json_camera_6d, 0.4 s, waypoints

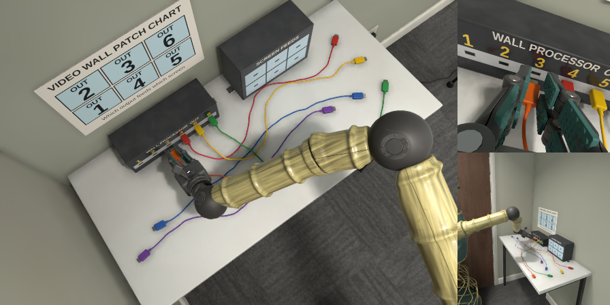R -156 11 1192, -48 -51 72, 80 -58 13, 19. Base. Camera 1185, -8 -32 -94
{"arm": {"position": [-0.156, 0.011, 1.192], "rotation": [-0.351, -0.636, -0.687, 0.804, -0.580, 0.127], "gripper": 0.019}, "base": [0.000, 0.000, 0.000]}

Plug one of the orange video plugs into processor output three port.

{"arm": {"position": [-0.158, 0.006, 1.194], "rotation": [-0.356, -0.637, -0.683, 0.797, -0.589, 0.134], "gripper": 0.000}, "base": [-0.001, 0.000, 0.000]}
